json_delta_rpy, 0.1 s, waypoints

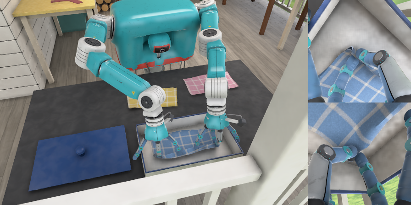R 675 -179 50, 37 -3 -93, 92 -15 37, 0, tips 0 -14 122, 75 0 122, 0 -1 123, -84 0 118. L 693 35 50, 37 -2 -93, 92 -15 37, 0, tips 0 2 123, 79 0 120, 0 -10 121, -75 0 122. Base. Camera 1101 -300 719, -70 19 -69, 28 96 -3

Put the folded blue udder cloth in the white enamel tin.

{"right": {"position": {"x": 0.0, "y": 0.6, "z": 1.2}, "thumb": {"thumb_x": 0.0, "thumb_y": 0.0, "thumb_z": -1.0}, "index": {"index_x": 6.3, "index_y": 0.0, "index_z": -3.4}, "middle": {"middle_x": 0.0, "middle_y": 0.0, "middle_z": -1.0}, "ring": {"ring_x": -7.3, "ring_y": 0.0, "ring_z": -5.2}}, "left": {"position": {"x": 0.6, "y": -0.9, "z": 1.2}, "rotation": {"roll": -0.2, "pitch": 0.0, "yaw": -0.1}, "thumb": {"thumb_x": 0.0, "thumb_y": -4.1, "thumb_z": -4.9}, "index": {"index_x": 2.0, "index_y": 0.0, "index_z": -1.0}, "middle": {"middle_x": 0.0, "middle_y": 8.9, "middle_z": -5.9}, "ring": {"ring_x": -6.0, "ring_y": 0.0, "ring_z": -3.0}}, "base": {"forward": 0.1, "left": -0.1, "turn_left": 0.1}}
